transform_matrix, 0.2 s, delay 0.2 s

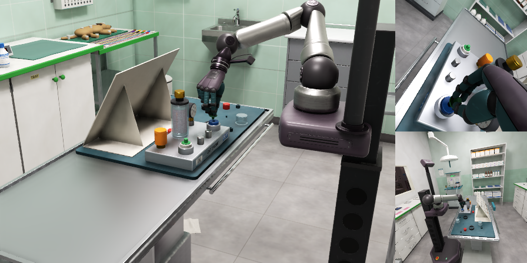R 386 52 118, 0 5 -100, 15 99 5, 5, tips 15 36 124, 23 55 126, 7 57 124, -10 42 56, -22 42 51. Base. Camera -77 1448 635, 32 -87 -37, -94 -35 0
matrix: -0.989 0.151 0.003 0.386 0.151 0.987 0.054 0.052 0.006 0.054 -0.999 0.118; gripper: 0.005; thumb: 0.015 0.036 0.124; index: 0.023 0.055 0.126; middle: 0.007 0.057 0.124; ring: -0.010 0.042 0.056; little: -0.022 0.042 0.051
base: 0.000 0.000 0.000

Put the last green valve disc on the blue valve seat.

matrix: -0.989 0.151 0.003 0.383 0.151 0.987 0.054 0.051 0.005 0.054 -0.999 0.109; gripper: 0.000; thumb: 0.016 0.043 0.122; index: 0.022 0.050 0.124; middle: 0.006 0.055 0.123
